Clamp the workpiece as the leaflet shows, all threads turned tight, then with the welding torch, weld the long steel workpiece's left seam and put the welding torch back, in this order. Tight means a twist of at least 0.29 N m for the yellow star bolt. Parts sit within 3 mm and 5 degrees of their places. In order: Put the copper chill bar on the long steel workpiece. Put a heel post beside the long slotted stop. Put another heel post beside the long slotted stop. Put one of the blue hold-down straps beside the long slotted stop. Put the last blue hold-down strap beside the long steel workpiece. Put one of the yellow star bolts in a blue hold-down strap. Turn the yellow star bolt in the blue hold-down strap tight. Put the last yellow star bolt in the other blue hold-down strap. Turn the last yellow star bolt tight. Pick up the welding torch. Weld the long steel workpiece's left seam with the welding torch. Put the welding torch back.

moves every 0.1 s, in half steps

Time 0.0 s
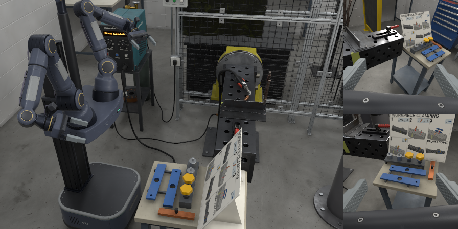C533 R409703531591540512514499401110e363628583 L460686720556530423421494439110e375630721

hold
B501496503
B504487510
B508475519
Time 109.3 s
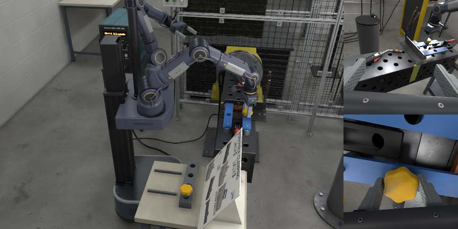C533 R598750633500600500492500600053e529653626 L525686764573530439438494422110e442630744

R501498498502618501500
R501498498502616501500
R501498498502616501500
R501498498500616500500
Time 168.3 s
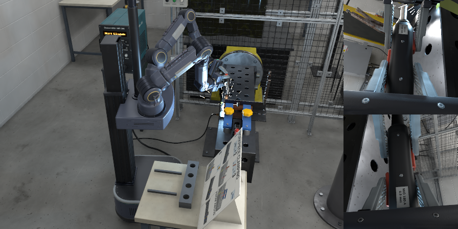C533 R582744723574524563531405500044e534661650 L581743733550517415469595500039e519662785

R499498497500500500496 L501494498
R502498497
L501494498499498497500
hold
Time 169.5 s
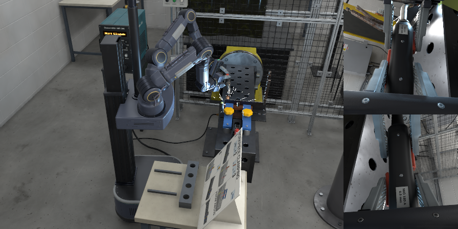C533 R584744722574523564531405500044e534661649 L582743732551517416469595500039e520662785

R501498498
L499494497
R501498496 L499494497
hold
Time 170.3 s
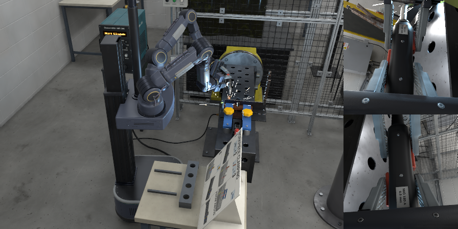C533 R585744722573524564531405500044e534661648 L583743732552517416469595500039e521662784

L501494498
R499498497
R499498497
R499498497 L501494498
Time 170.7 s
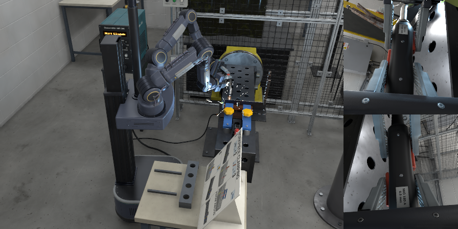C533 R585744722573524564531405500044e534661648 L584743732552517416469595500039e521662784

R502498497500498500500
L501494498501498498500
hold
R499498497 L499494497
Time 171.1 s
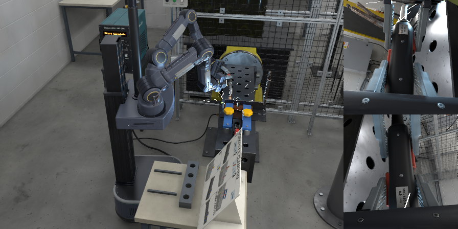C533 R586744722572524565531405500044e535661648 L584743732553517417469595500039e521662784

hold
R501500496 L501496498
R501498496
R502498497 L501494498
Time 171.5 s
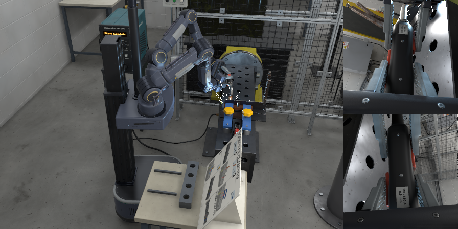C533 R587745722572524565531405501044e535662647 L585743732553517417469595499039e521662783

hold
R499498497500498500500 L499494497501498498500
R499498497
R499498497 L501494498
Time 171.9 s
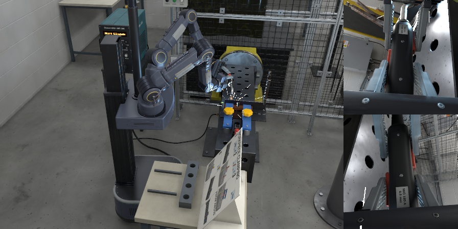C533 R587744722571523566531405501044e535662646 L585743732554517418469595499039e521662783

R501498498
L501496498
R499500497
R501498496 L499496497
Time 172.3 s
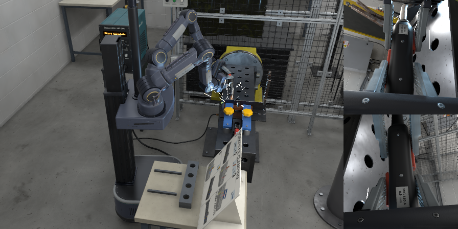C533 R588745721572524566531405501044e535662646 L586743732554517418469595499039e521662783

L501494498
R502498497
R501498498500498500500 L500494500499498497500
L499496497
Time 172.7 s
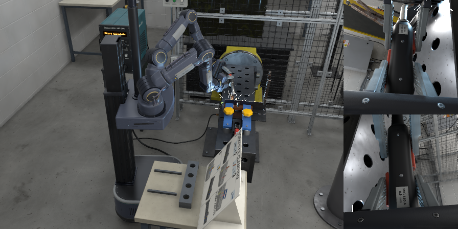C533 R588744721571523566531405501044e536662646 L587743732555517418469595499039e521662783

R501498496 L499494497
L501494498
R501498498
R499498497
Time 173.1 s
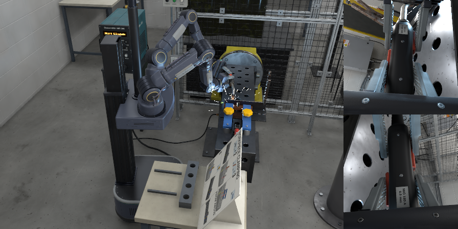C533 R589744721571523566530405501044e536662646 L587743731555517418469595499039e522662783

R499498497 L499494497
R501498496
R502498497 L501494498
R502498497499498502500 L501496498499498497500
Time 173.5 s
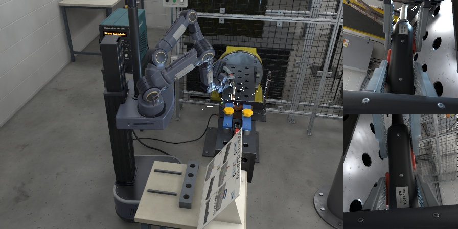C533 R589744721571524567531405501044e536662645 L588743731555517418469595499039e522662783

hold
R499498497 L499494497
R499498497 L498494499501500498500
L501494498
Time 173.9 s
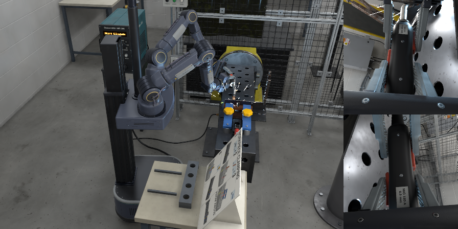C533 R590744721570524567531405502044e536662644 L588743731556517419469595498039e522662783

R499498497500500500500
R501498498
L499496497
R501498496 L499496497
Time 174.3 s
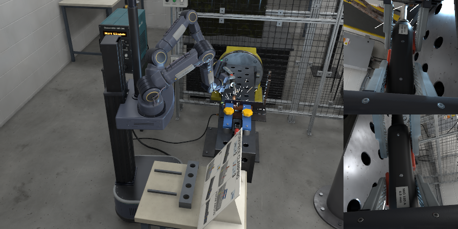C533 R590745721570524567531405502044e536663644 L589743731556517419469595498039e522663783

R501498496 L499494497
R502498497500498500500 L501494498501498498500
hold
L501494498
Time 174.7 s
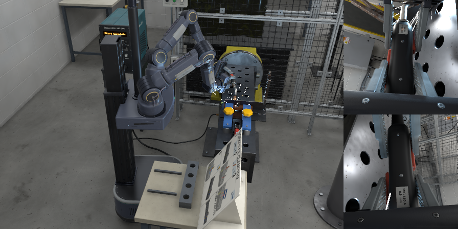C533 R591744721569524568531405502044e537663643 L589743731557517419469595498039e522663783

R499498497
R501498498 L501494498
hold
R501498496 L499496497
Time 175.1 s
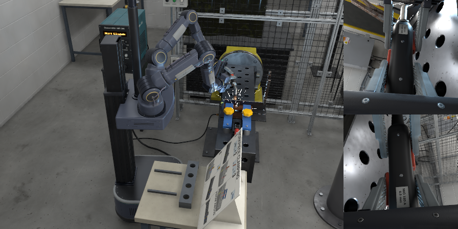C533 R592744721569524568531405502044e537663643 L590743731557517419469595498039e522663783

L499496497
R499498497
L498494499
hold
hold
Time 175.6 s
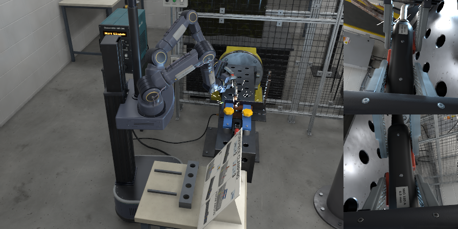C533 R592744721569524568531405502044e537663643 L590743731557517419469595498039e523663783

R499498497500498500500
L499494497
R501498496 L499494497501500498500
L499494497
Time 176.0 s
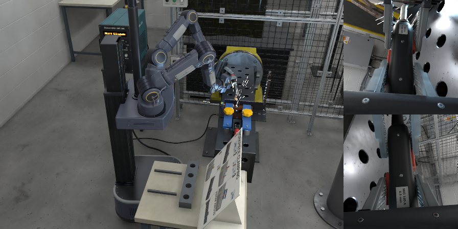C533 R592744720569523569531405502044e537663643 L590743730557517420469595498039e523663783

R499498497
R501498498 L501496498499500497500
R501500498
R501498498
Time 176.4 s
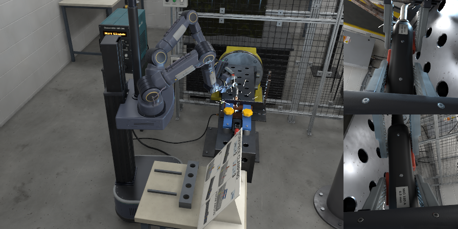C533 R593745720569523569530405502044e537663642 L591743730557517420470595498039e523663783

R499498497 L499494497501498498500
R501498496
R502498497 L501494498
R502498497499500502500 L501494498
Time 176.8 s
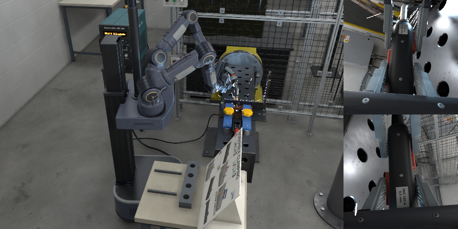C533 R594744720569523569530405502044e537664642 L591743730558517420470595498039e523663782

L501494498
R501498496500498500500 L499494497
L499494497
R499498497
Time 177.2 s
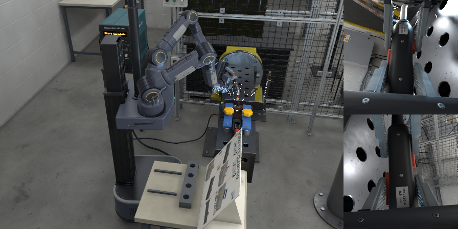C533 R594744720568523569530405502044e537664641 L592743730558517421470595498039e523663782

R499498497 L498494499499500497500
L501494498
R501498496
R499498497
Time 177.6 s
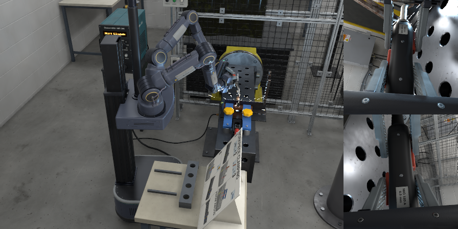C533 R595744720568523569530405502044e538664641 L592743730559517421470595498039e523663782

R499498497 L499496497
R501498498 L501496498
R501498498
R499498497 L499494497501498498500
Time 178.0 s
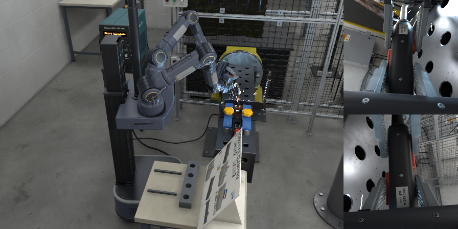C533 R595745720568524570530405503044e538664641 L593743730559516421470595497039e524663782

R499498497500498500500 L499494497
hold
R501498498 L501494498
hold
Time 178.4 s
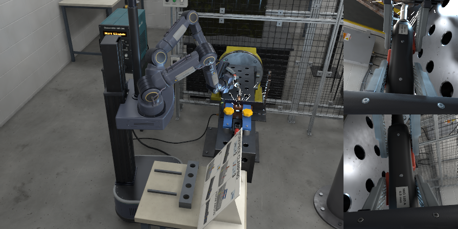C533 R596744720567523570530405503044e538665640 L593743730559517421470595497039e523663782

R501498496 L501494498
R501498496
R501498496499498502500e499500502 L501494498
R499498497
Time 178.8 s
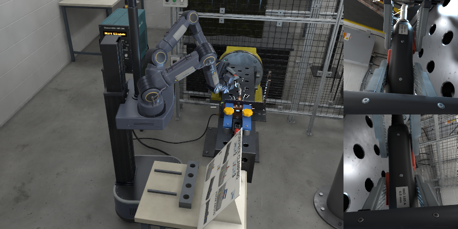C533 R596744719567524570531405503044e538664640 L594743729560517421469595497039e524663782

R499498497 L499494497
R499498497 L499494497501500498500
R501500496
L499494497
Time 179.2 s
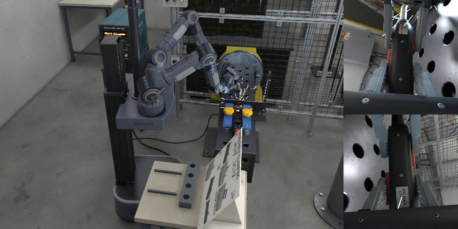C533 R597744719567524571531405503044e538664640 L594743729560517422469595497039e524663782

R501498498 L501496498
R501498498500498500500 L501494498499500497500
R499498497
R499498497 L499494497
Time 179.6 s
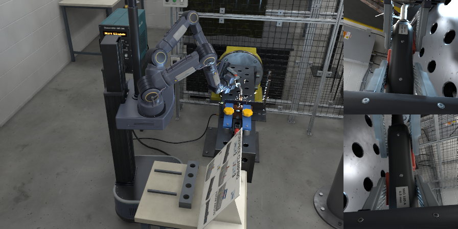C533 R597744719566524571531405503044e538665639 L595743729560517422469595497039e524664782

R499498497
R501498496 L501494498501500498500
R501498496
L499494497
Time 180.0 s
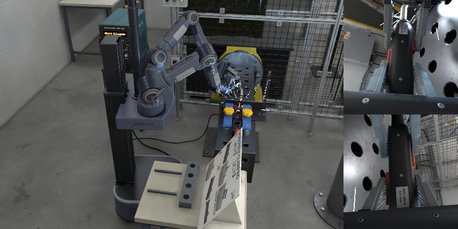C533 R598744719566523571531405503044e538665639 L595743729560517422469595497039e524663781

R501498498 L501496498499500497500
R501498498
R501498498
R499498497500498500500 L499494497
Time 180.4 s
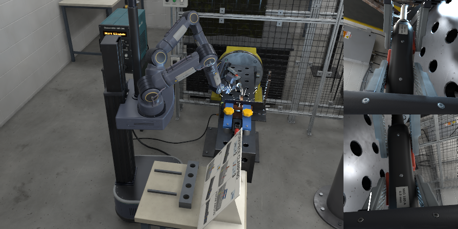C533 R599744719566524572530405503044e538665639 L596743729561517422470595497039e524664782

R501498496 L499494497501498498500
L499494497
R499498497
L501494498
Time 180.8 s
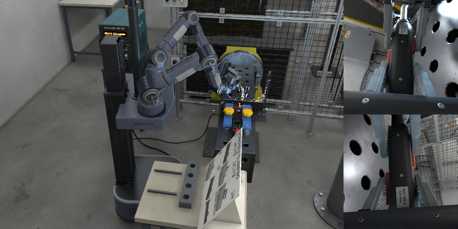C533 R599744719565523572530405503044e539666638 L596743729561517423470595497039e524664781

R502498497
hold
L499496497
R501498496 L499494497
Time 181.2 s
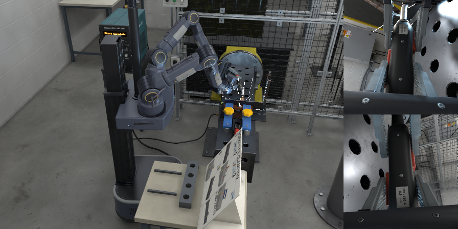C533 R600744719565524572530405504044e539666638 L597743729561517423470595497039e525664781

R502498497 L499494497501498498500
R502498497500498500500 L499494497
L499494497
R499498497 L501494498
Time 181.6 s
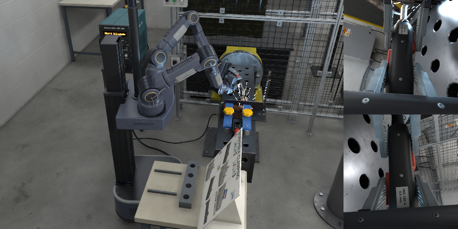C533 R600744718565523573530405504044e539666637 L597743728562517424470595496039e525664781

R499498497
R499498497 L501496498
R499498497
R499498497 L499494497
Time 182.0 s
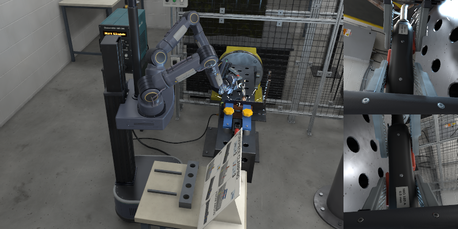C533 R601745718565523573530405504044e539666637 L598743728562517424470595496039e525664781

R499498497500498500500 L499494497
R501498496 L499494497499500497500
L499494497
R499498497 L499494497
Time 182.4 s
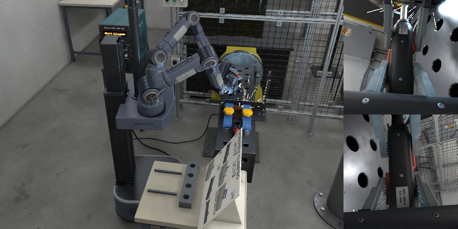C533 R601744718564523573530405504044e539667636 L599743728563517424470595496039e525664781

R499498497
R499498497499498502500 L499494497500500500500
R502498497 L501494498
L501494498499500497500
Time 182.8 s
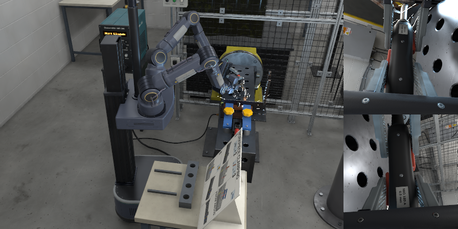C533 R602744718564524573531405504044e540667636 L599743728563517424469595496039e525664781

hold
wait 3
R499498497 L499494497
hold
R501500496 L499496497501500498500
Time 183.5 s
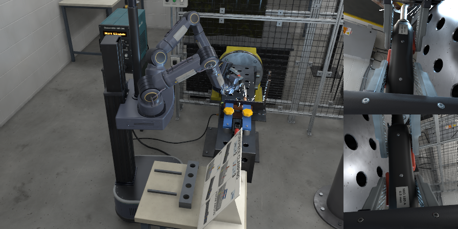C533 R602744718564524573530405505044e540667636 L600743728563517424470595496039e526664781

R501500496500498500500 L499496497
R502498497 L501494498
L501494498499500497500
R499498497
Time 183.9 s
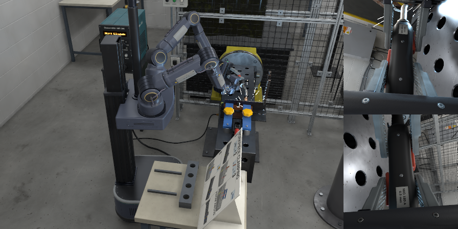C533 R603745718563524574530405505044e540668635 L600743728564517425470595496039e526665781

R499498497 L498494499
L499494497
R501498496 L499494497
R501498498 L499494497
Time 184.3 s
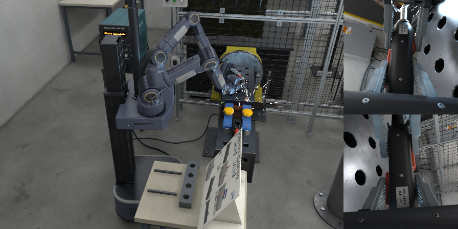C533 R603745718563524574530405505044e540668635 L601744727564517425470595495039e526665781

R501498498 L501494498501500498500
R501498498500498500500
L499494497
R499498497 L499494497499500497500
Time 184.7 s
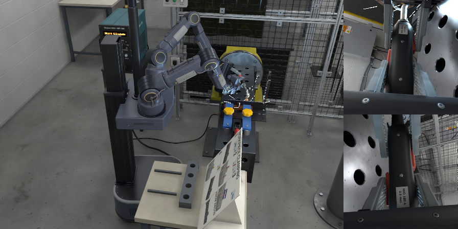C533 R604745718562524575530405505044e540668634 L601743727564517425470595495039e526665780

R499498497 L499494497
R501498496
R501498496 L499494497
R501498496 L499494497501500498500
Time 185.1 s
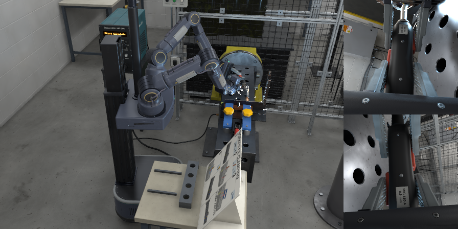C533 R605745717562524575530405505044e541669634 L602743727564516425470595495039e526665780

L499494497
R501498498 L499494497
R501498498 L501494498
R502498497499498502500
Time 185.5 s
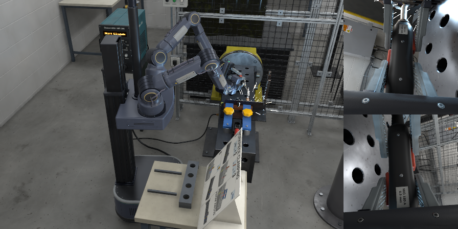C533 R605745717562523575530405505044e541669633 L602743727565517426470595495039e527665780

L499494497
L499494497501500498500
R499498497 L499494497
R501498498 L499494497499500497500
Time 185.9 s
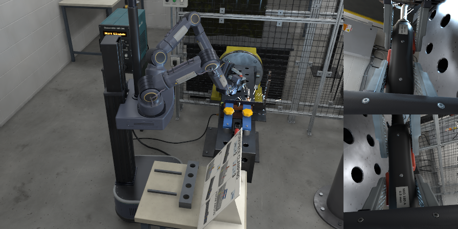C533 R606744717561524575531405505044e541669633 L603743727565517426469595495039e527665780

L499494497
R499498497500500500500 L499494497
R501498496 L499494497501500498500
hold
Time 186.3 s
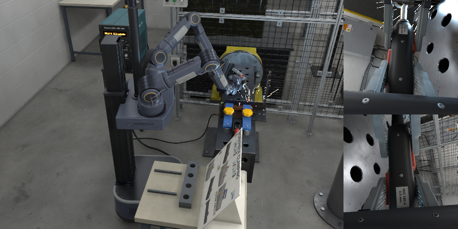C533 R606744717561524576530405505044e541669632 L603743727565517426470595495039e527665780

R502498497 L501494498
R501498498500500500500 L501494498499500497500
R502498497
L499494497
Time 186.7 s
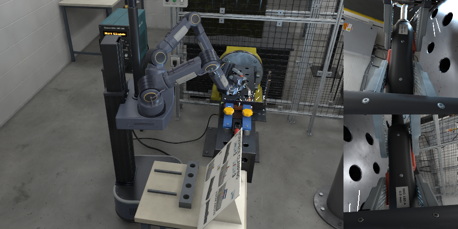C533 R607745717561524576530405506044e541670632 L604743727566517426470595495039e527665780

R501498496
R501500496500498500500 L499494497
L499494497499498497500
R501498496 L499494497
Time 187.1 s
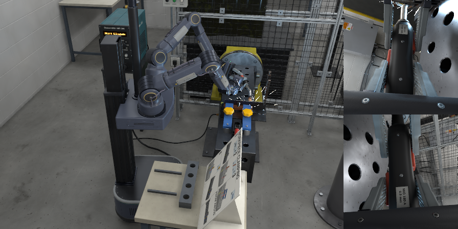C533 R607745717560524576530405506044e542670631 L604743726566517427470595494039e527666780

R499498497 L499494497
R501498498 L501494498
hold
R499498497 L499494497
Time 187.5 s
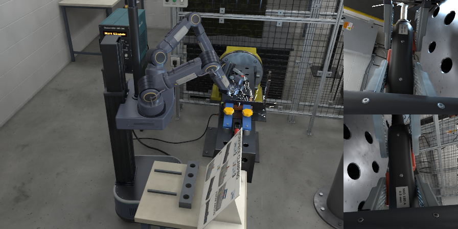C533 R608745717560524576530405506044e542671631 L605743726567516427470595494039e528666780

R501498496 L499494497
hold
R502498497 L499494497
Re501502503 L499494497
